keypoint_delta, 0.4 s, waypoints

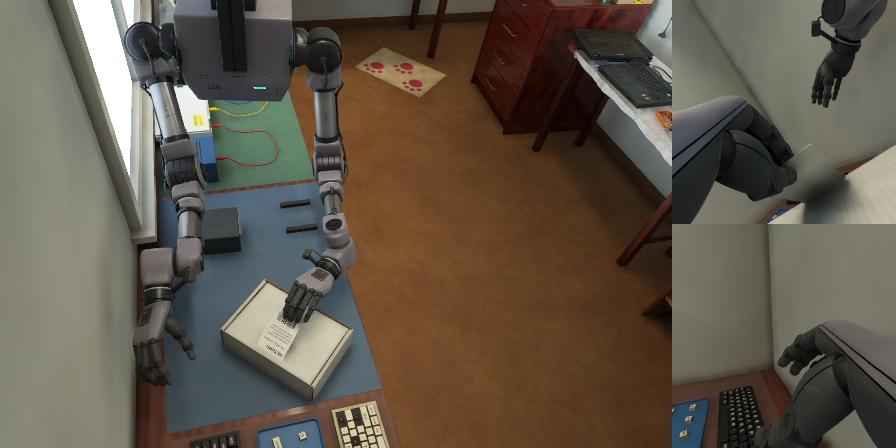R -254 998 470, 51 67 -54, -39 -39 -84, 69, tips 15 5 125, 24 89 126, 5 89 126, -15 89 121, -37 90 109. L -35 1080 652, -42 57 -70, 30 82 49, 0, tips 15 -42 123, 21 -53 125, 5 -53 125, -11 -49 121, -29 -50 109. Base. Camera 1989, 5 75 66, 100 -7 0

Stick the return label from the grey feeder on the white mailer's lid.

R500500500502502504498498496t500500500i500499500m500500500r500500500l500500500 L509531514500500501500500501t501492497i500505498m500503499r500500500l500500500 B500500500
